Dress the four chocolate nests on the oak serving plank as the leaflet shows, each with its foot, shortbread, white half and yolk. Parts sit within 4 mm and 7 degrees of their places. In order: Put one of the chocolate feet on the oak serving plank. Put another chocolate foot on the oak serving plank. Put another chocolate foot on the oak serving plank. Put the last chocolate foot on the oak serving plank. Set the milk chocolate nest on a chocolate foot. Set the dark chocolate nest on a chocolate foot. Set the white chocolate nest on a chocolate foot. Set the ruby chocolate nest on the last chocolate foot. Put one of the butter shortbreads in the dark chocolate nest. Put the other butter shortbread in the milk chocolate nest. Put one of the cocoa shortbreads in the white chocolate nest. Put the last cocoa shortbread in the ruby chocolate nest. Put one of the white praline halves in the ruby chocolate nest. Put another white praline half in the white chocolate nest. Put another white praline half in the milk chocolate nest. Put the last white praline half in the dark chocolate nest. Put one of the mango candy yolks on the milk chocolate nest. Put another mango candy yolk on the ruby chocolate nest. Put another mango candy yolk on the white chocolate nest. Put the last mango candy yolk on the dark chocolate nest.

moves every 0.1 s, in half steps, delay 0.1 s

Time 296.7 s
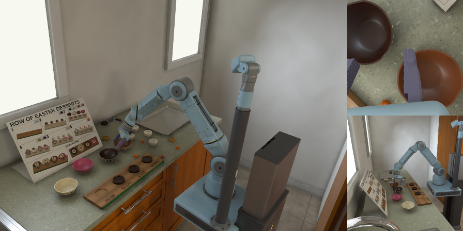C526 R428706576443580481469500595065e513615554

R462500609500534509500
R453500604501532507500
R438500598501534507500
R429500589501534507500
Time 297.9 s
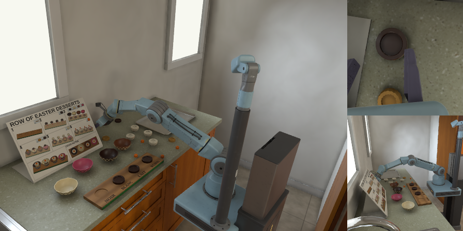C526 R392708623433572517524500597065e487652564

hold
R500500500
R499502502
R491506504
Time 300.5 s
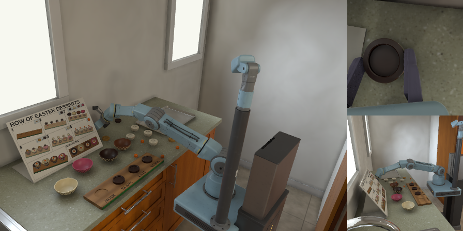C526 R387713624432571517524500597054e484662566

R544442465500492500500
R560460453498486499500
R571480441499480497500
R577492430501476498500
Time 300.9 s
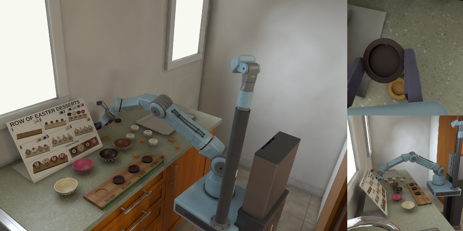C526 R397702616430571511516500599054e491643562

R572500418500474500500
R565502410498474499500
R552504403498474499500
R542504398498474499500
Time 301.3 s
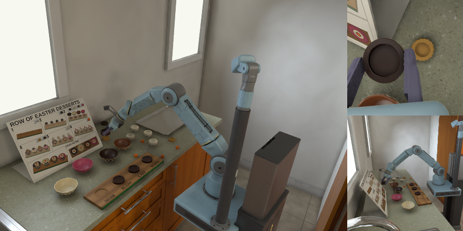C526 R412702598430571498497500600054e504625560

R534506395498474499500
R528506394498474499500
R522504392501474498500
R518504391501474498500
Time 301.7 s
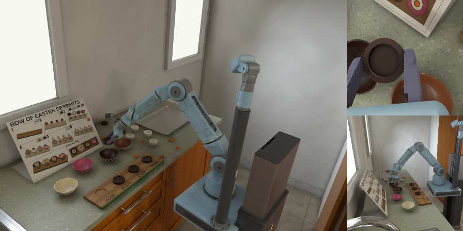C526 R419703575431571485478500598054e512617557

R513504391498474499500
R512504393498474499500
R512502390500474500500
R512502390500474500500
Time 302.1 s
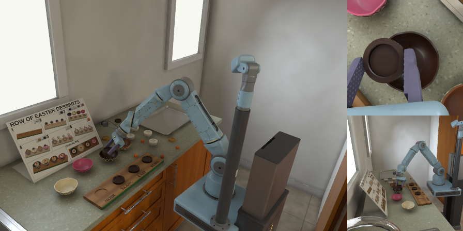C526 R422704551436572472460500592054e513613552

R512504390498474499500
R511504392498476499500
R512504390500474500500
R511506392500474500500
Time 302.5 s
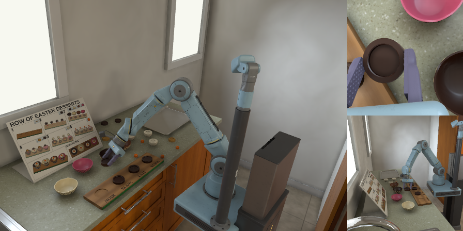C526 R424705528443572460443500582054e513612546

R511508395500476500500
R512508397500480500500
R511510408500484500500
R508514427500490500500
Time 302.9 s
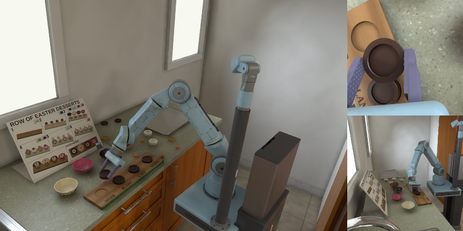C526 R426706505450572452430500572054e510612540

R504514454
R503512474
R502508488
hold
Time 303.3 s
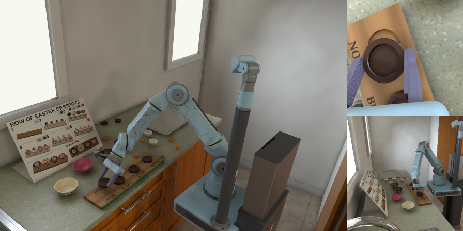C526 R427709496451572450428500570054e507614537

hold
hold
R499500497
R496502491
R492512477497500501500
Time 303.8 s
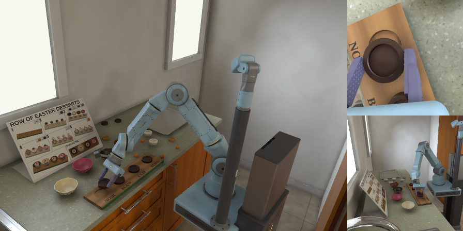C526 R427709495451572450428500570054e507614537

R489520467
R491526475
R496526486
R499520497
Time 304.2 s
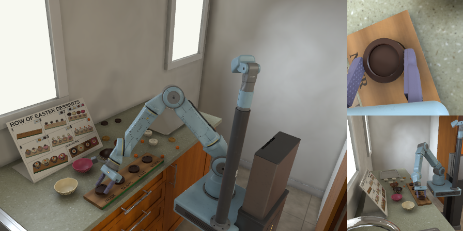C526 R425714489451571449428500570054e503618537

R500512500
R501506498
R500504500e497506510
hold
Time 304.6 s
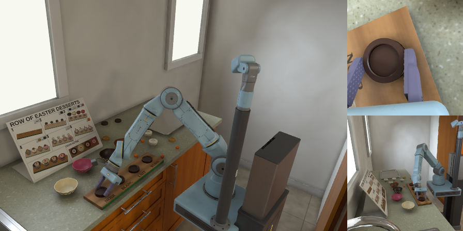C526 R425716489451571450428500570054e500620538

hold
R500500500
hold
R500500500500500500507
hold
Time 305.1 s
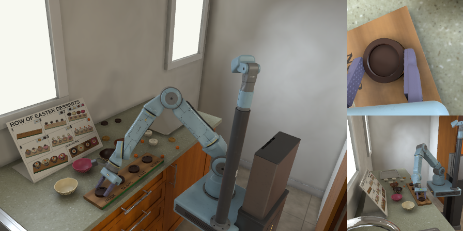C526 R425717489451571449428500570054e500620539

hold
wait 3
R499500502
R499496502
R498484504
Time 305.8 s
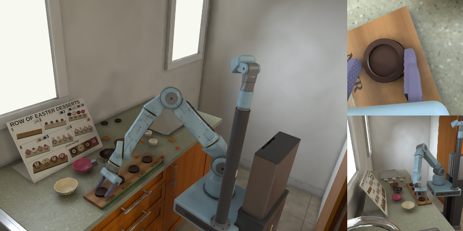C526 R425717489451571449428500570061e500620539

R499474506
R505470525502498501500
R513474548504496497500
R518480567512490495500
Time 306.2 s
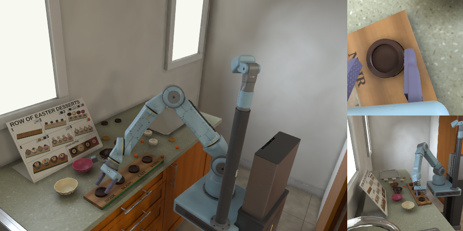C526 R425712492451571450428500569061e504617538

R523484576519484494460
R524488581524480493460
R526490582526476494460
R522492580528476495500
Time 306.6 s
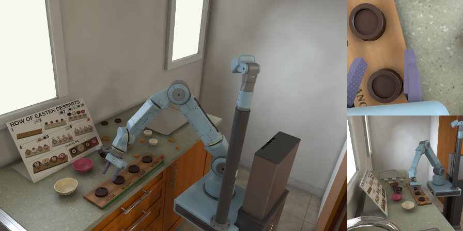C526 R430708508459579454421495561048e510612536

R522494580529476497500
R522494580528474499500
R521492579529474502500
R519494578528476504500
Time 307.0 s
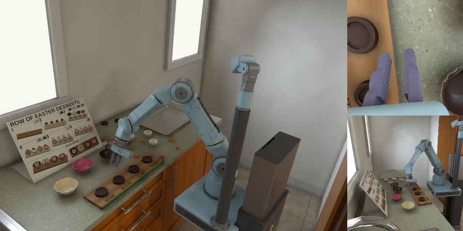C526 R435706525468588464411486543019e513609536

R520494577527476505500
R522494578526474507500
R521492575526474507500
R519494574525474509500
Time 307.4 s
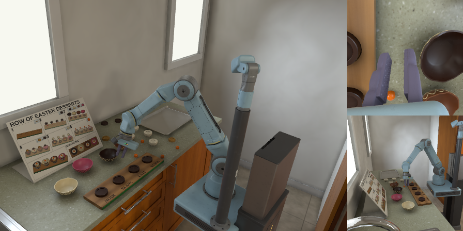C526 R440705542470593477406475522019e517607539

R517494573524474511500
R517492573523474512500
R517492570521476511500
R516492568517480511500
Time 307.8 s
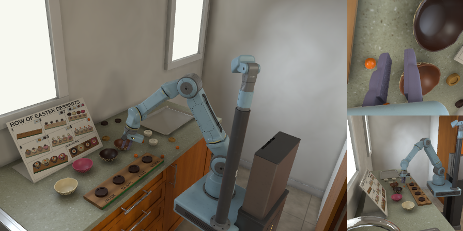C526 R444703558466593488406466498019e522606543

R515494560513484509500
R513494548509490505500
R507496529
R502498513
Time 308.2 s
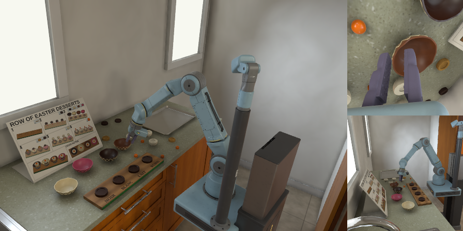C526 R447702571462592493409461483019e526605549

R502500505
hold
hold
R501504510
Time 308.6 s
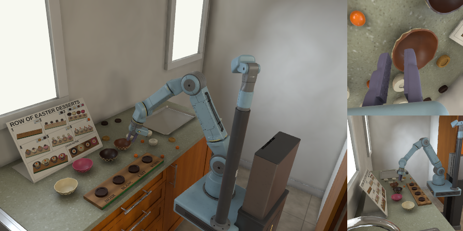C526 R448702573462592493409461483019e526605550

R503510524
R505520546
R504528556
R501538548
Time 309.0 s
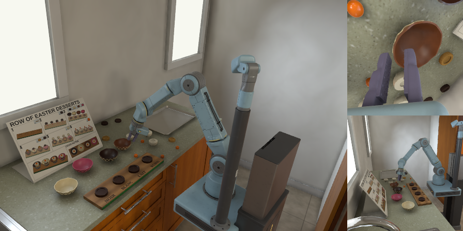C526 R448704578462592493409461483019e525607553

R495542531499498502500
R492538514
R493530505500500500500
R496520498
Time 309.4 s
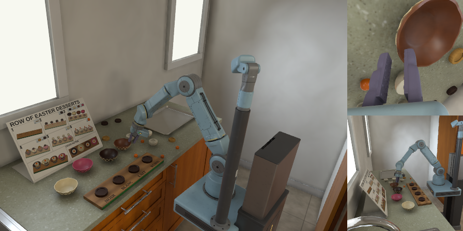C526 R448712586461592492410461482019e522612561

R501514498
R504508500
hold
R500502500
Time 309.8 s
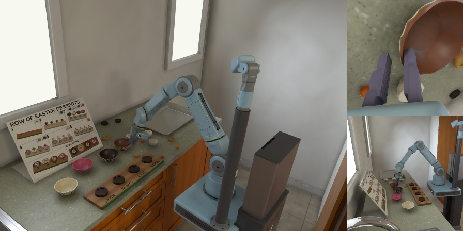C526 R448715586462592492410461482019e521613563

R500500500500500500481
R500500500
hold
hold
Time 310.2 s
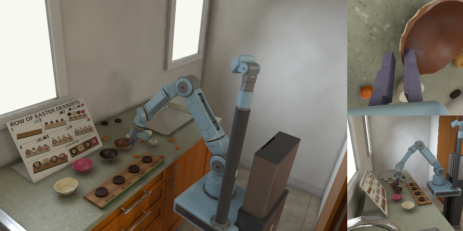C526 R448716586462592492410461482008e521613563

hold
hold
hold
hold
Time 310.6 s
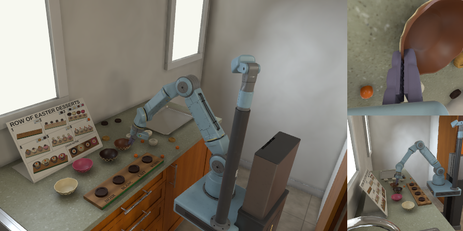C526 R448716586462592492410461482002e521613563

R500496500
R500490500
R501476498
R503464495
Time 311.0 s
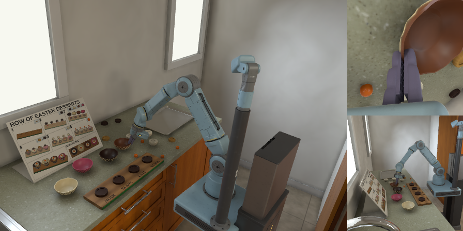C526 R448714585462592492410461482002e521613562

R509452484500494500500
R516448470500486500500
R529458450500478500500
R539472432500472500500
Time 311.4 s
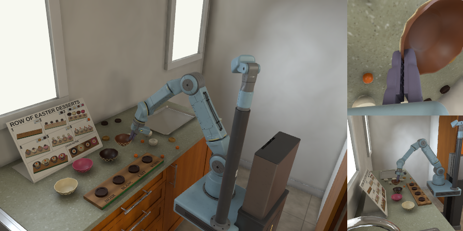C526 R450704581462592490411461476002e526608557

R538486418500470500500
R533496406500468500500
R520500400500466500500
R510500398500466500500
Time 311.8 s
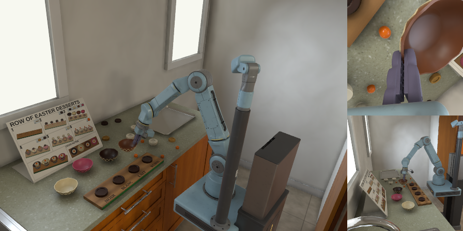C526 R458702562466592482419461456002e533602551

R501500398500466500500
R497498405500468500500
R494500419498474499500
R491500433498484499500
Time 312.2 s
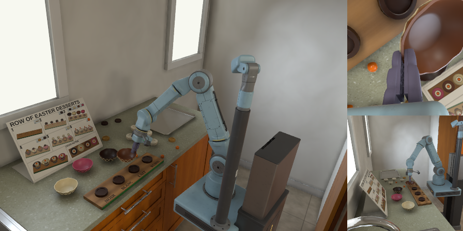C526 R458701541471592474432461437002e533601546

R492500457500492500500
R495498475
R498498487
hold
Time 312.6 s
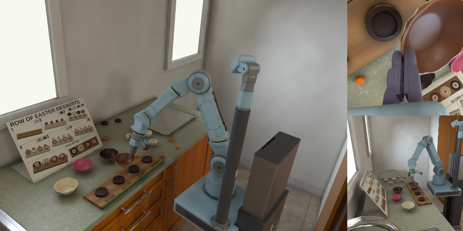C526 R456701532473592473436461434002e531601542

hold
hold
R502500501
R505502503
R519504510498500499500
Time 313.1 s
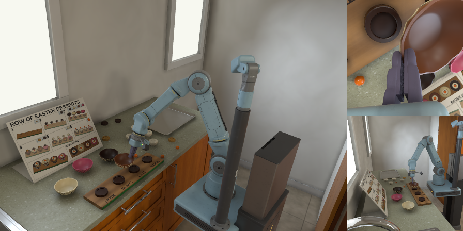C526 R457702532473592473436461434002e531601542

R533506518
R544512524497500501500
R547518523496500500500
R534524516
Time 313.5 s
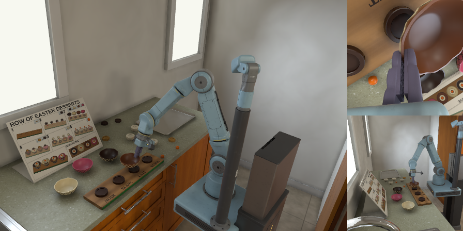C526 R464704536473592471436460435002e535600544

R516524509
R505520503501500498500
R502512501
R500506500
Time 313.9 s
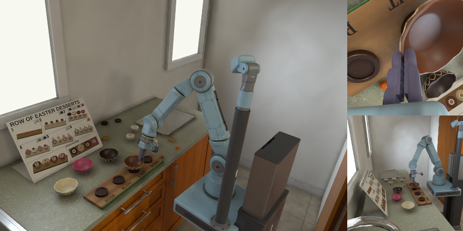C526 R468708538474592470435461435002e535600547

R500504500
hold
hold
hold
R500500500500500500510
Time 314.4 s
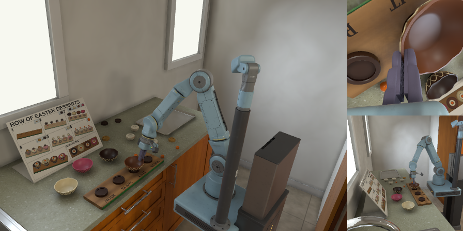C526 R468709538474592471435461435002e534601548

R500500500500500500508
hold
hold
hold
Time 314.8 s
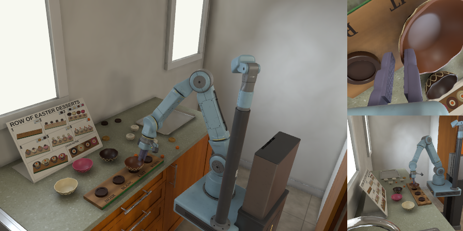C526 R468709538474592471435461435014e534601548

hold
R498498499
R498496499
R500486500
R503478504
R494472511
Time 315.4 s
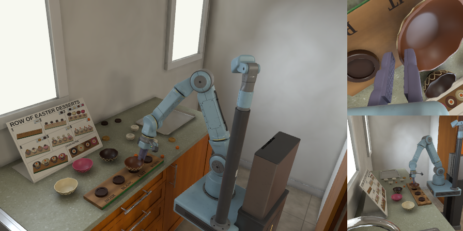C526 R468707538474592471435461435014e535600547

R481474519
R460480528500504500500
R439488533502506501504
R423496538502508501500
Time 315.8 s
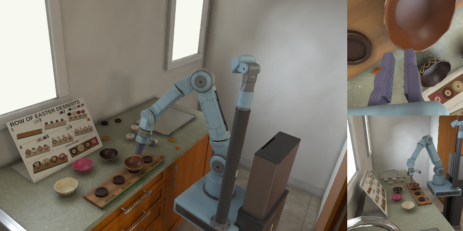C526 R462702543473592471434461436014e536600546

R417500539502508501500
R424500536502508501500
R439500528
R461500518501504503500
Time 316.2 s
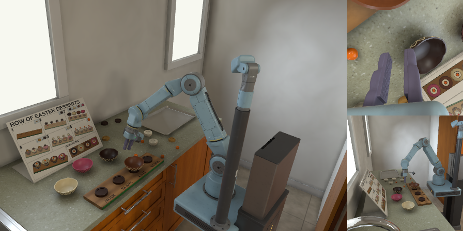C526 R445702551471592474431461439018e525606550

R475502512
R488500505
hold
R500500500500500500500
